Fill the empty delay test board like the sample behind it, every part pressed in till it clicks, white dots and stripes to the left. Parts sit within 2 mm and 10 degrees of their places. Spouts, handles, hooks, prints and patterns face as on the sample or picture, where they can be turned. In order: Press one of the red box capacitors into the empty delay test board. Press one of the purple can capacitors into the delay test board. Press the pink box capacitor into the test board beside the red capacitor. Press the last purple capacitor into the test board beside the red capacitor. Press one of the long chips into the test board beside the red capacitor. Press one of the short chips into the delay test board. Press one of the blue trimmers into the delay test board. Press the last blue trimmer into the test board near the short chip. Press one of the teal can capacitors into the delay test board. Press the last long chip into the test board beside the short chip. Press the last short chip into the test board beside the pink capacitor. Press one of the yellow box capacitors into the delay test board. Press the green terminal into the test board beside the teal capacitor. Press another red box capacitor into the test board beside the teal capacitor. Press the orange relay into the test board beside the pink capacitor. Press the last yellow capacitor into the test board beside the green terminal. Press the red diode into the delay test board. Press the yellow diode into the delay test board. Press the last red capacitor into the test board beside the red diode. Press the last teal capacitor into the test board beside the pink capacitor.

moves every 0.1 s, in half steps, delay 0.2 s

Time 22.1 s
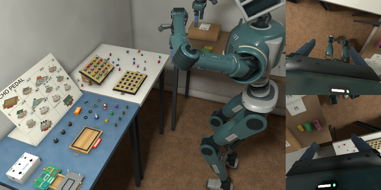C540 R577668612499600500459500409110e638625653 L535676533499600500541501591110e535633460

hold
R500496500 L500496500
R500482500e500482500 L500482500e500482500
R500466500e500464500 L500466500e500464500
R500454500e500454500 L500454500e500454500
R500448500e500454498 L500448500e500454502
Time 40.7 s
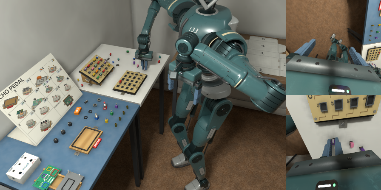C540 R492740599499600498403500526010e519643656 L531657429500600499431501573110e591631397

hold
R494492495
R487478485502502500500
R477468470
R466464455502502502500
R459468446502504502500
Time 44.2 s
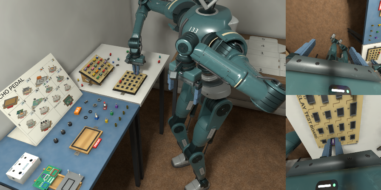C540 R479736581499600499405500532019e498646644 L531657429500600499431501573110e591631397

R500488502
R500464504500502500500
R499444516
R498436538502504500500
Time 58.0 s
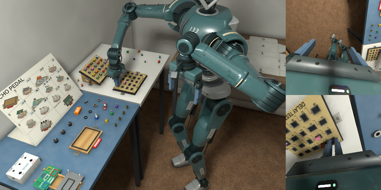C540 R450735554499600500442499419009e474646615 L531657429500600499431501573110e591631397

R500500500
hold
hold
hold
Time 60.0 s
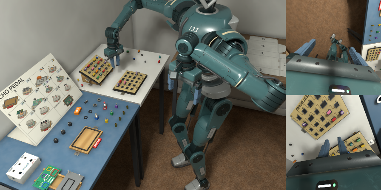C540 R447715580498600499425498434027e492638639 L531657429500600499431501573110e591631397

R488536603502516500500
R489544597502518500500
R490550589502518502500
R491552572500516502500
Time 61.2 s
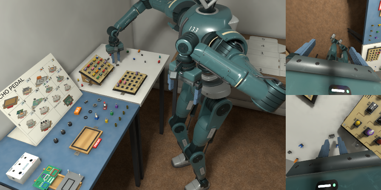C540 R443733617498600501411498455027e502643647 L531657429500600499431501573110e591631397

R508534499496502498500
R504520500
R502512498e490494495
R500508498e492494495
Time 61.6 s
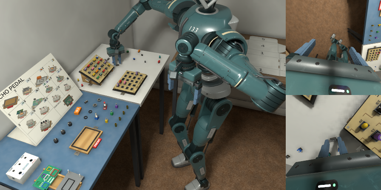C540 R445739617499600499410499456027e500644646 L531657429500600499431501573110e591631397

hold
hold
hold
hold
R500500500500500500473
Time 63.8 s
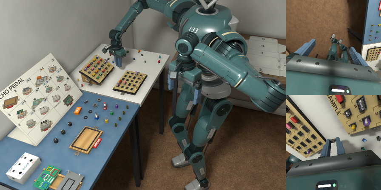C540 R451728591499600499438500578018e494641642 L531657429500600499431501573110e591631397

R515504443498578500500
R515506445498578500500
R515508449500576502500
R514512459500568502500e476502474
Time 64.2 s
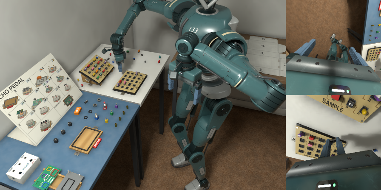C540 R454728579499600499490500599018e489643636 L531657429500600499431501573110e591631397

R511512471500554500500e480502476
R505508484500532500500
hold
R500500500
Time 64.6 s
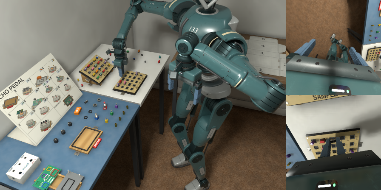C540 R456731571498600500534500594018e485644632 L531657429500600499431501573110e591631397

hold
R500500500
R504504498498500498500
R506510499
R504516498498502498500
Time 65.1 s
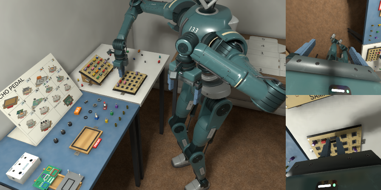C540 R457731571498600500536501593018e485644632 L531657429500600499431501573110e591631397

R502518500
R500518500
R500518500
R500518500
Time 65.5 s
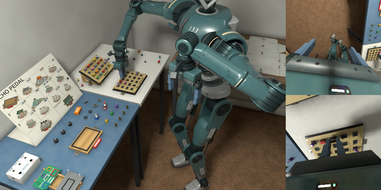C540 R457734571500600499537501593018e485646631 L531657429500600499431501573110e591631397

R500518500
R500524500
R502528500
R502516500
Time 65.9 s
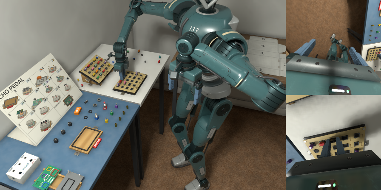C540 R457736571499600499537501593018e484646630 L531657429500600499431501573110e591631397

R502504500
R502500500
hold
hold
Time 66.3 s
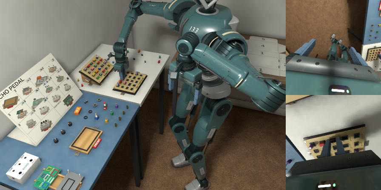C540 R457736571499600499537501593018e484647631 L531657429500600499431501573110e591631397

hold
R502500500500498498510
R502500500500498500509
R500500500500500500500
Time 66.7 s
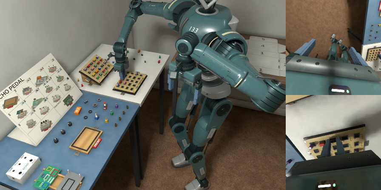C540 R457736571499600499537501593019e484647631 L531657429500600499431501573110e591631397

hold
R498498500
R498488500
R502478504
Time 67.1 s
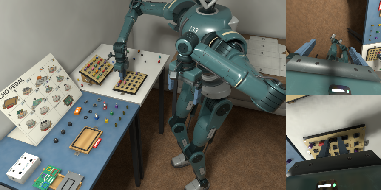C540 R458736571500600499537501593027e484647631 L531657429500600499431501573110e591631397

R516476526500494500500
R531480553500488500500
R543486572502484500500
R547492579502480500500
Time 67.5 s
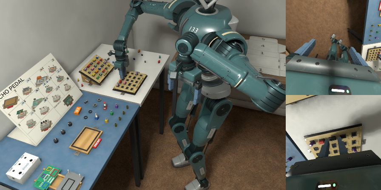C540 R459733573500600499535501594027e487645634 L531657429500600499431501573110e591631397

R549496581500478500500
R549500581500478500500
R551502581502478500500
R551502579502478500500
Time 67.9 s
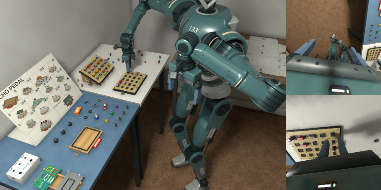C540 R470730591499600499520501598027e507643650 L531657429500600499431501573110e591631397

R551504579502478500500
R549506577500478500500e598494527
R547508577500478500500e596496521
R546510571500480500500e587494514
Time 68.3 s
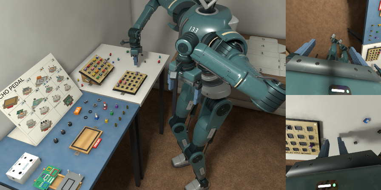C540 R481731608498600500503500600027e527641658 L531657429500600499431501573110e591631397

R539512558502482500500e566492508
R528512543502486500500
R516508524500492500500
hold
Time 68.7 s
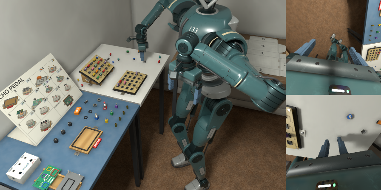C540 R490733621498600500489500599027e542640660 L531657429500600499431501573110e591631397

hold
hold
hold
R508516501500504498500
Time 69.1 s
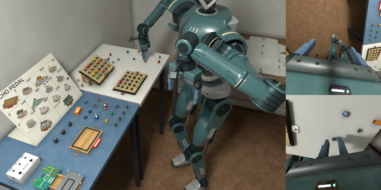C540 R491734623498600500487500599027e543640660 L531657429500600499431501573110e591631397

R516532501498508496500
R512530503
R504518502
R500512500
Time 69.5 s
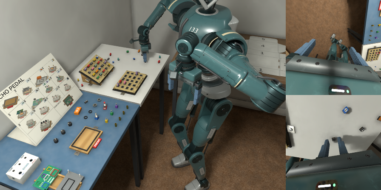C540 R493738623500600499490501600027e541640660 L531657429500600499431501573110e591631397

R500508500
R500504500
hold
hold
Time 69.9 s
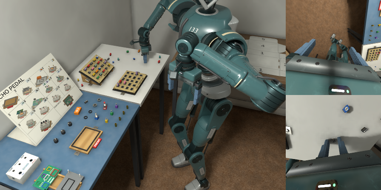C540 R493741623499600499490501600027e539640660 L531657429500600499431501573110e591631397

R500500500500500500473
hold
hold
hold
hold
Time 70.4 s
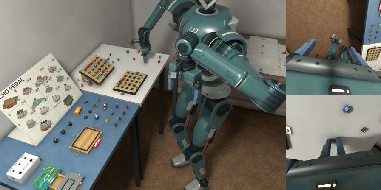C540 R493741623499600499490501600010e539640660 L531657429500600499431501573110e591631397

hold
R498498496
R496488480500506500500
R490474457500514502500
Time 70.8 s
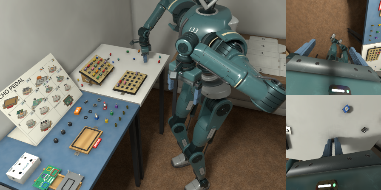C540 R493741623500600499491501600009e539640660 L531657429500600499431501573110e591631397

R484470430500518502500
R480470412500522500500
R477474403502524500500
R477478397500524500500
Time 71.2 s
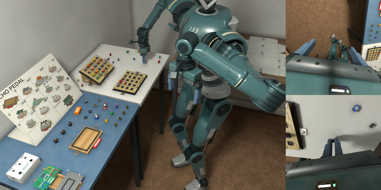C540 R490735610499600499503501600009e531641659 L531657429500600499431501573110e591631397

R478482393500522502500
R478484395500524502500
R479488400500524500500
R483494406500524500500
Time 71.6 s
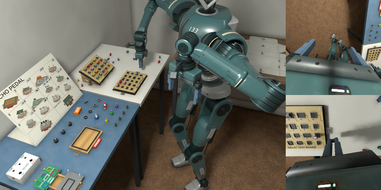C540 R485730588498600500520500598009e509644651 L531657429500600499431501573110e591631397

R485504424498520500500
R489512445498516500500e446508453
R495510469500510500500e467502469
hold
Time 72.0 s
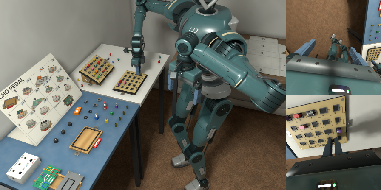C540 R482731572499600500534500594009e492646639 L531657429500600499431501573110e591631397

hold
hold
hold
hold
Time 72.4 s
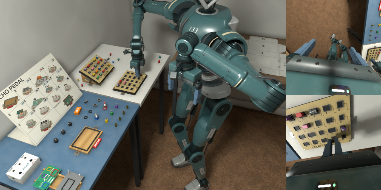C540 R482731570499600501536500593009e490646637 L531657429500600499431501573110e591631397

R504506500498502500500
R506510501496502498500
R506514501
R502516500
R500518498
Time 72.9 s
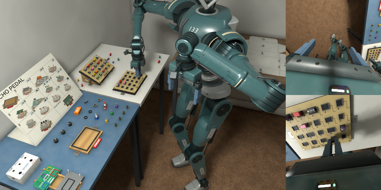C540 R482732570499600499537501593009e491646638 L531657429500600499431501573110e591631397

R500518498
R500516500
R500516500
R500522500
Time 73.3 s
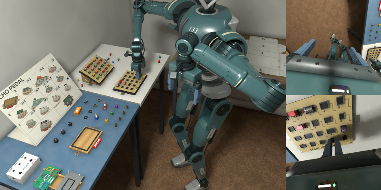C540 R483736570499600499537501593009e490648637 L531657429500600499431501573110e591631397

R500524500
R500514500
R500504500
R500502500
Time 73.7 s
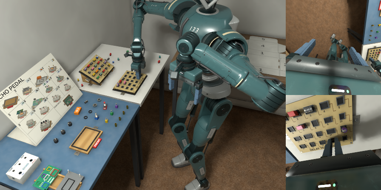C540 R482736570499600499537501593009e490648637 L531657429500600499431501573110e591631397

hold
hold
hold
R500502500500500500510
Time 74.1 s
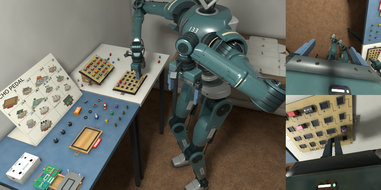C540 R482736570499600499537501593009e490648637 L531657429500600499431501573110e591631397

hold
hold
hold
R500496500
R495474506500496500500
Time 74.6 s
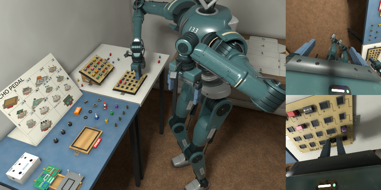C540 R482737570499600499537501593019e490648637 L531657429500600499431501573110e591631397

R487452515500490500500
R469442535500484500500
R452446558502482500500
R439462573502482500500
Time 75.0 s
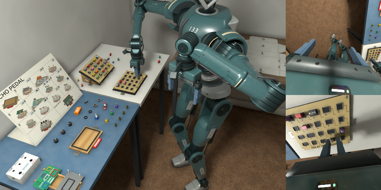C540 R479728574499600499530501595019e494645641 L531657429500600499431501573110e591631397

R432480580500480500500
R428494584500480500500
R428502584502480500500
R428510584502480500500
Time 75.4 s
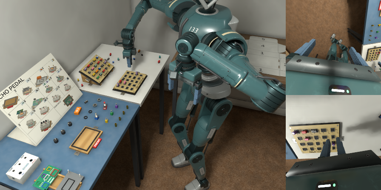C540 R465723590499600499517501599019e504642649 L531657429500600499431501573110e591631397

R430514582502480502500e500494504
R430518582502480502500
R430522580502478502500
R435528576502480500500
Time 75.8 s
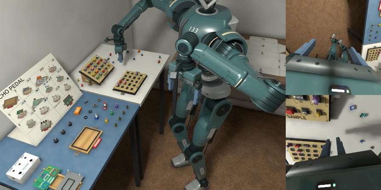C540 R450725608499600500502500600019e505641649 L531657429500600499431501573110e591631397

R439526569502480502500
R451526556500482502500
R464524541500486502500
R480514522
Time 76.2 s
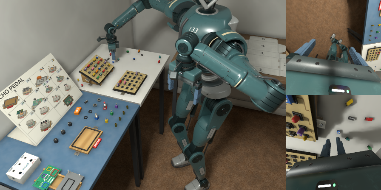C540 R437731623498600500488499599019e500643646 L531657429500600499431501573110e591631397

R493504507
hold
hold
R508520501500502498500
R514534499498504496500
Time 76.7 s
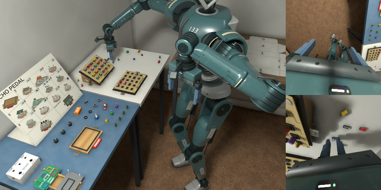C540 R435733626498600501485499599019e499644645 L531657429500600499431501573110e591631397

R510534499
R502522500
R500514500
R500508500
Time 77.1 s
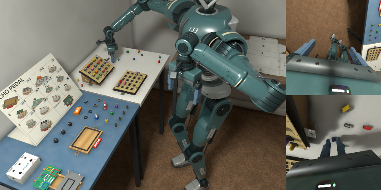C540 R436739626499600500487500599019e497646644 L531657429500600499431501573110e591631397

R500506500
hold
hold
hold
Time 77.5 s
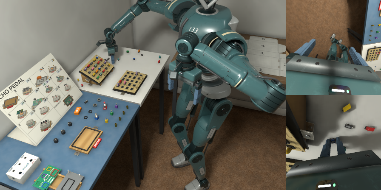C540 R436741626499600500487500599019e497646643 L531657429500600499431501573110e591631397

R500498500500500500481
hold
R500500500
hold
hold
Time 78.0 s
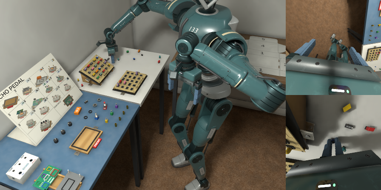C540 R436740626499600500487500599009e497646643 L531657429500600499431501573110e591631397

hold
R505494494500492500500
R512484483500482500500
R523476470500470500500
R532476455500460500500
